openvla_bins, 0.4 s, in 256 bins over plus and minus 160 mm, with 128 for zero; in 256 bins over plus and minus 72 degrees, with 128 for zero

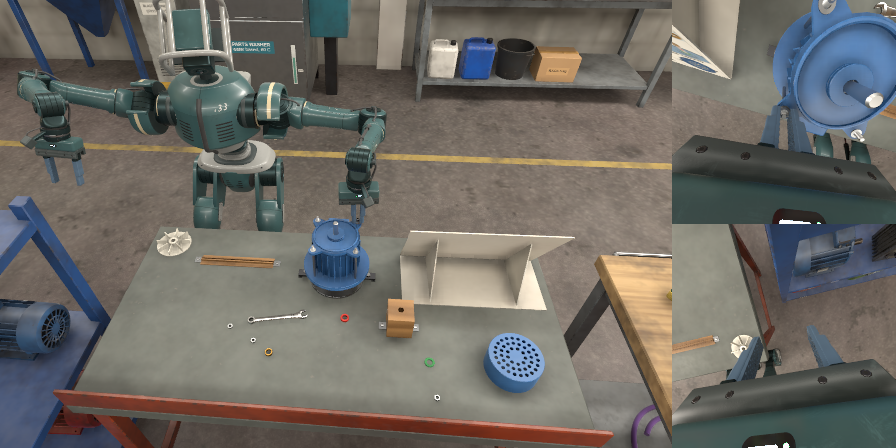R -756 -126 1227, -7 88 48, -99 -10 3, 62. L 64 -17 1279, 1 72 70, -100 2 0, 12. Base. Camera 1839, -1 -72 -69

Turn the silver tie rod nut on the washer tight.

128 128 128 128 128 128 145 128 128 128 128 129 129 62 128 128 128
